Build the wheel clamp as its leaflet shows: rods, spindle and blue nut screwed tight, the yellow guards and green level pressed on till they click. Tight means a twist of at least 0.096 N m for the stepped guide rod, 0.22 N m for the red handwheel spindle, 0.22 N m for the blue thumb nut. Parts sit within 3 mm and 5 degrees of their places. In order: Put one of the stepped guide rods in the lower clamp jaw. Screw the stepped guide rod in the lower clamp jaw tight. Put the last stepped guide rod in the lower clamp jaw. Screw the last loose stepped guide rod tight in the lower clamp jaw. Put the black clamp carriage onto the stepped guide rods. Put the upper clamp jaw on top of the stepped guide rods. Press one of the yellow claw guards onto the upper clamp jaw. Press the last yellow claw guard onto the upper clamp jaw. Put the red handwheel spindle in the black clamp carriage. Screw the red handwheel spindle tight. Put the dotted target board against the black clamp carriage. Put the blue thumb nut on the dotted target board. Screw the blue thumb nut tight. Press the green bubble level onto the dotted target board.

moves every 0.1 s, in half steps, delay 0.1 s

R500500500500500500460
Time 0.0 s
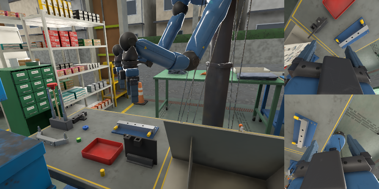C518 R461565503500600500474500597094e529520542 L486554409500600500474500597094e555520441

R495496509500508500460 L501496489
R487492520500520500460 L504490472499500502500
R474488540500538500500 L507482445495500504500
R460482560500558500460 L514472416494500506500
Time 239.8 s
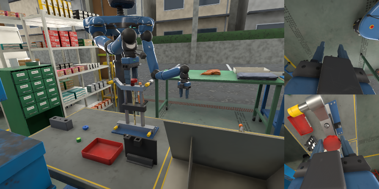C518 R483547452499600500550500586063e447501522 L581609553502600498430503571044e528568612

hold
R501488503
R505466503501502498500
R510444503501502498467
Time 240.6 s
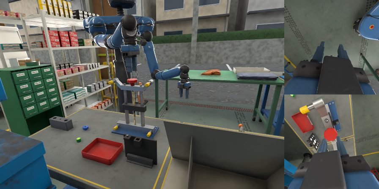C518 R484532452500600500551500586032e448492520 L581609553502600498430503571044e528568612

R500482500
hold
hold
hold
hold
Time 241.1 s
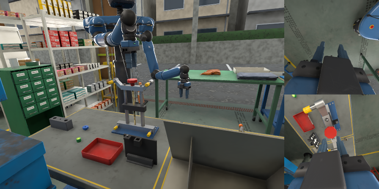C518 R484527452500600501551499586032e448488520 L581609553502600498430503571044e528568612

hold
R500500500
R501500498
hold
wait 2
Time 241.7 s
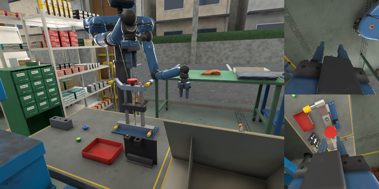C518 R485527452500600501551499586032e448488520 L581609553502600498430503571044e528568612

B501501500
B506505500
B513510501
B520515501
B524518501
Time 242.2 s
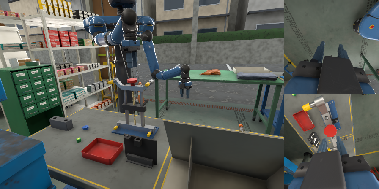C518 R487526451500600500551500586032e451488518 L584608552503600497430504571044e530568610

B527520500
B527520501
B524519501
B520515500
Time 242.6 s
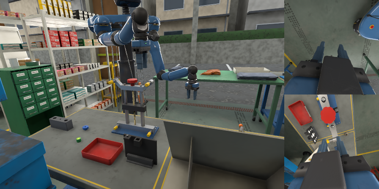C518 R500527441500600501551499586032e463488510 L596609543502600498429503571044e542568602

B514510500
B507505500
B503501500
B505499500
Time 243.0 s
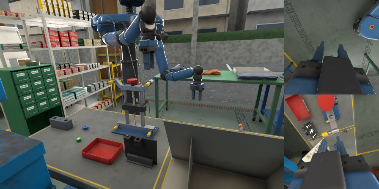C518 R507527437500600501551499586032e470488505 L603609539502600498429503571044e549568598

B509498501
B514498500
B519498500
B523497501
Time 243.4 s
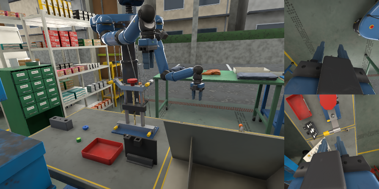C518 R506527434500600500551500586032e470488502 L603608536503600497429504571044e549568594

B525496501
B528496500
B530496500
B531495501
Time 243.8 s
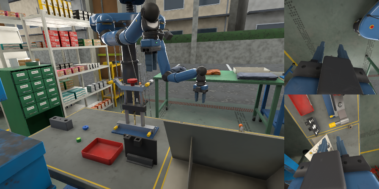C518 R509527423500600501551499586032e472488491 L605609525502600498429503571044e551568583

B531495501
B531495501
B531495501
B529496501
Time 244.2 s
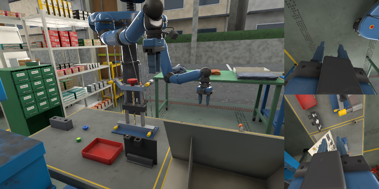C518 R512527409500600501550499586032e475488477 L608609511502600498429503570044e553568570

B526496500
B524496500
B521497501
B517498501
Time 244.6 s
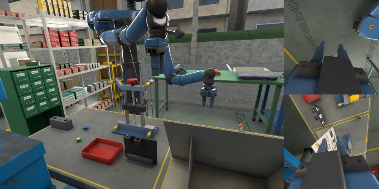C518 R513527398500600501550499586032e477488465 L609609500502600498429503570044e555568558

B512498500
B508499500
hold
hold
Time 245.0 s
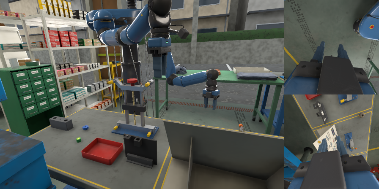C518 R515527391500600501550499586032e478488459 L611609494502600498429503570044e556568552

hold
hold
hold
hold
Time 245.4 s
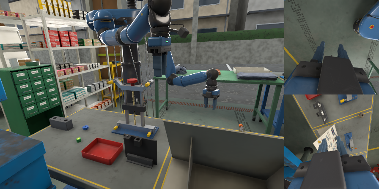C518 R515527392500600501550500587032e478488459 L611608494502600498429503570044e556568552

R484504483497500493500
R464508466494498487500
R442516450490498482500
R425524442489498477500
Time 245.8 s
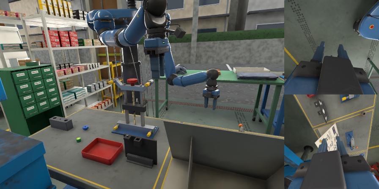C518 R512528388505600498550499587032e475491458 L611609494502600498429503570044e556568552

R412532448488496474500
R407536461487496475500
R404540480487498475500
R402540496489498477500
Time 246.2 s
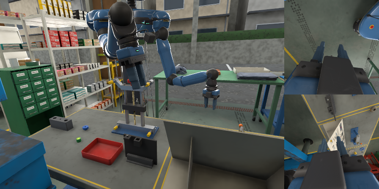C518 R493535377523597490547498588032e459506455 L611609494502600498429503570044e556568552

R398544505489496477500
R403546508489496477500
R419554513489496477500
R441562520489498477500
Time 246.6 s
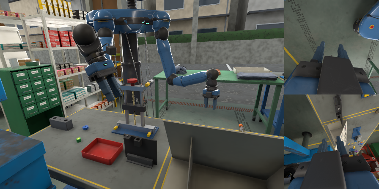C518 R474543377538591483545498589032e442526460 L611609494502600498429503570044e556568552

R469574528487498475500
R493584534488496474500
R512594538488496474500
R521600541488496474500
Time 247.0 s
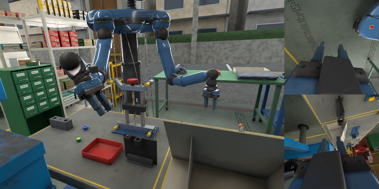C518 R464560383557579475542498591032e433543472 L611609494502600498429503570044e556568552

R528600543488496474500
R526598542486498473500
R522590540487498475500
R518574535491498480500
